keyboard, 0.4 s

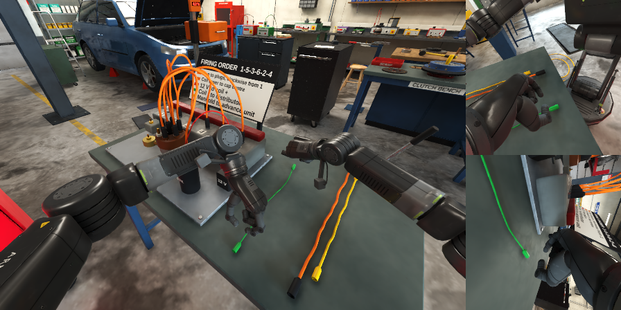R 237 442 572, 29 74 61, -89 -2 46, 9, tips 18 30 107, 18 64 108, 6 43 74, -10 40 66, -22 39 60. L 19 434 273, -20 93 -32, -82 2 57, 9, tips 18 -30 106, 17 -65 108, 7 -43 74, -10 -40 66, -22 -39 59. Base. Head 0 30. Camera 497, 0 60 80, 100 0 0

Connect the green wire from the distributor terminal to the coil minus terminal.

R> d4 f18 w7 x1 L> a7 f27 s10 k1
